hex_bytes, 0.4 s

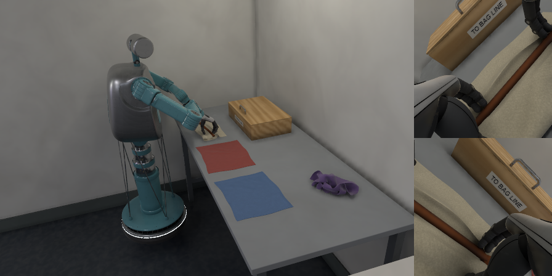R -68 943 1992, -5 100 -2, 96 5 28, 46, tips 16 17 124, 21 76 125, 4 79 125. L -148 943 2166, -9 100 -3, -96 -9 -28, 60, tips 15 -9 124, 21 -84 125, 4 -84 125. Base. Camera 963, -4 44 90, 100 8 0

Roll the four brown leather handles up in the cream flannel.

7FB7F08088008008008C77F07ED8008008008008017EB8038038248098008008005F3800800800800800800800800800800800800
